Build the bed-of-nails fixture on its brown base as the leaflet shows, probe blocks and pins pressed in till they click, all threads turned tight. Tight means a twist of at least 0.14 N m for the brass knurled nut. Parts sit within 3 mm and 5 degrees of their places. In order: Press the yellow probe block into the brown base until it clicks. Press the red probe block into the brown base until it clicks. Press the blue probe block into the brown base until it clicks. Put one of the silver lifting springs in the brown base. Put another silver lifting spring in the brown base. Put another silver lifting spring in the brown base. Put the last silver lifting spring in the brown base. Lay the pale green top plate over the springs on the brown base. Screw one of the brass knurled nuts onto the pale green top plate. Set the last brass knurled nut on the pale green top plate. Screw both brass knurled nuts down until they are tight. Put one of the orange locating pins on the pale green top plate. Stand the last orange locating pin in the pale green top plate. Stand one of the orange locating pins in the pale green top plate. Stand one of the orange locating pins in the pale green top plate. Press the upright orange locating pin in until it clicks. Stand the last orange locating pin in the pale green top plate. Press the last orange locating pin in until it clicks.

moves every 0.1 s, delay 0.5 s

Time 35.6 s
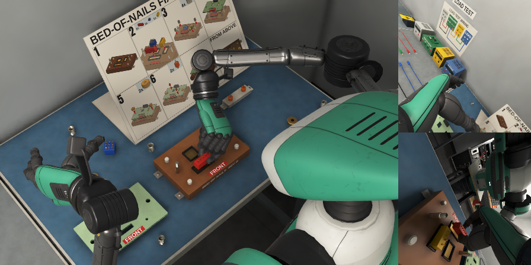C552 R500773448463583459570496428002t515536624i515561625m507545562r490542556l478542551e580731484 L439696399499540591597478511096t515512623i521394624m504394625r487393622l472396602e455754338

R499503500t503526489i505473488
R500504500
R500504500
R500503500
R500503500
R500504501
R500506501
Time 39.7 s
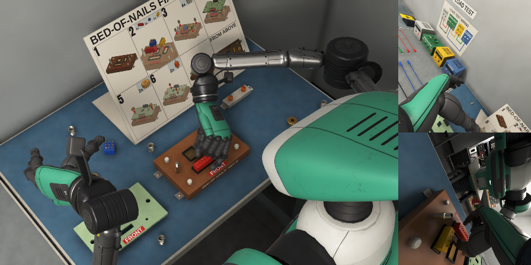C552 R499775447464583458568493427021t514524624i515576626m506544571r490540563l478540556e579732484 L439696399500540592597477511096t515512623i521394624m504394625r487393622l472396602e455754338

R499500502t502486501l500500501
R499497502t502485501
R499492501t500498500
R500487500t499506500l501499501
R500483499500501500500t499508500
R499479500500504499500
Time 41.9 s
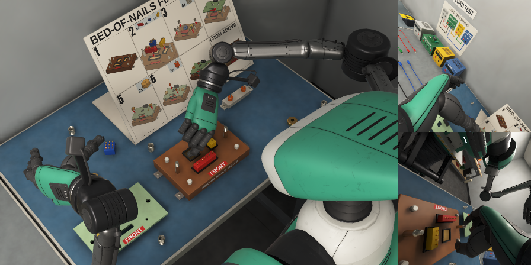C552 R490767453453587488502487401028t515517625i515576626m506544574r490540566l479539560e592726486 L439696399500540592597477511096t515512623i521394624m504394625r487393622l472396602e456754338

R482500503499519498500
R478500502499519498500
R476500502499519498500
R474500502499519497500
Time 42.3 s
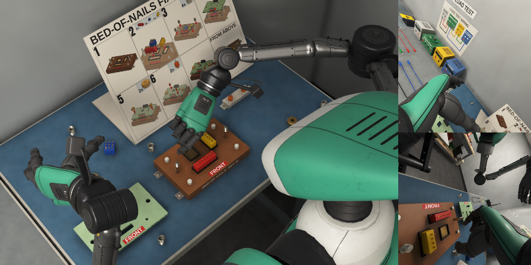C552 R485767454455589500473486405028t515517625i515576626m506544574r490540566l479539560e594724487 L439697399500540591597477511096t515512623i521394624m504394625r487393622l472396602e455754338

R473500502499519497500
R473500502500519498500
R473500502500519498500
R472500503499520498500e472485492
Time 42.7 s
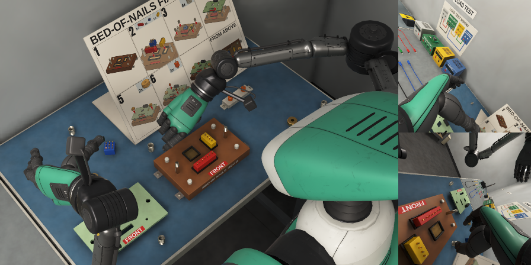C552 R477767456459591511447486416027t515517625i515576626m506544574r490540566l479539560e589721487 L439696399500540591597477511096t515512623i521394624m504394625r487393622l472396602e455754338

R472500503499520497500
R472500503500519497500
R473502503500519497500
R472500503499520498500
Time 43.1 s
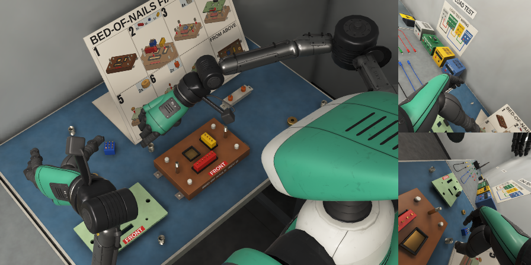C552 R466768458467592520426488434027t515517625i515576626m506544574r490540566l479539560e578716485 L439697399500540591597477511096t515512623i521394624m504394625r487393622l472396602e455754338

R472500503499520498500
R473500503500519497500
R476505503500517497500
R482512502500513498500
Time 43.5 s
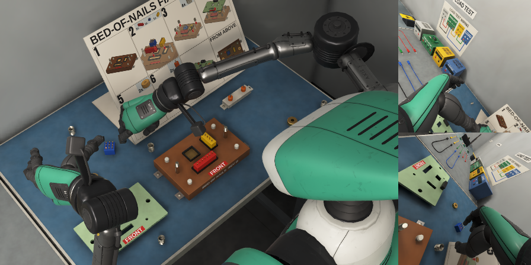C552 R455768459478594527410491458027t515517625i515576626m506544574r490540566l479539560e565712480 L439696399500540592597477511096t515512623i521394624m504394625r487393622l472396602e456754338

R490516501500508499500
R496513501
R499508501
R500504500
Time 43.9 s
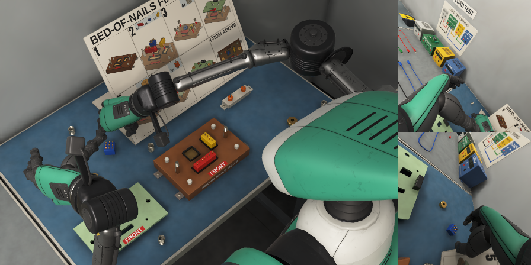C552 R443768461490595530401495484027t515517625i515576626m506544574r490540566l479539560e552712473 L439697399500540591597477511096t515512623i521394624m504394625r487393622l472396602e456754338

R501502499
hold
hold
hold
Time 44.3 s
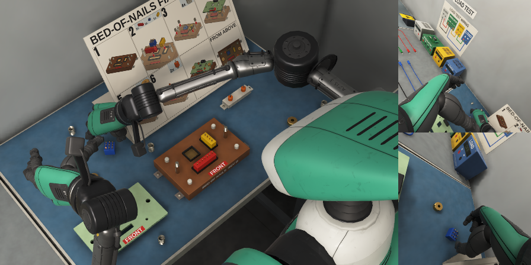C552 R439774462494595531400496494027t515517625i515576626m506544574r490540566l479539560e548715470 L439697399500540591597477511096t515512623i521394624m504394625r487393622l472396602e456754338

hold
hold
R501505501e500499500
R501511501e500502500
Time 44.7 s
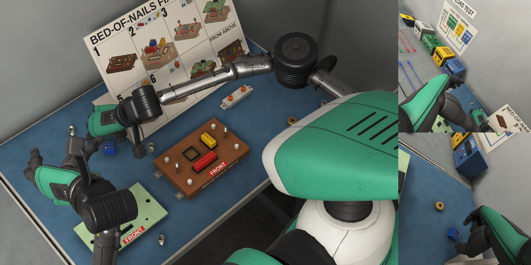C552 R440775461494595531400496494027t515517625i515576626m506544574r490540566l479539560e548715470 L439697399500540592597477511096t515512623i521394624m504394625r487393622l472396602e456754338

R501514501e500505500
R501514500500501501500
R501510500
R500507500500500500500
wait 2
